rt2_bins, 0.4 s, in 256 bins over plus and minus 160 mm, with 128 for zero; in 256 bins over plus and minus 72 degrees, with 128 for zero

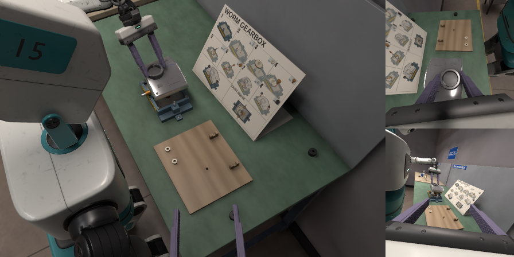R 280 -266 234, 47 87 -12, 88 -45 14, 128. L 390 290 162, 11 -52 -85, -98 -20 0, 63. Base. Camera 161 -445 936, 25 48 -84, 88 -48 -2

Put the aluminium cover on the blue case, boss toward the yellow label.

0 128 128 128 128 128 128 0 128 128 98 127 128 129 150 128 128 128
